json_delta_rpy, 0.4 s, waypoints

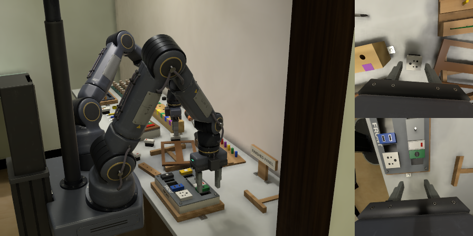R 363 -213 870, 0 0 -100, 100 0 0, 54. L 506 389 812, 0 0 -100, -29 -96 0, 60. Base. Camera -200 -1285 1576, 37 86 -36, 92 -40 -2

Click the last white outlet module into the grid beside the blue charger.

{"right": {"position": {"x": 0.4, "y": -0.7, "z": -0.1}}, "left": {"position": {"x": 0.7, "y": -0.7, "z": -19.6}, "rotation": {"roll": 0.0, "pitch": 0.0, "yaw": 0.4}}, "base": {"forward": 0.1, "left": -0.1, "turn_left": 0.0}}
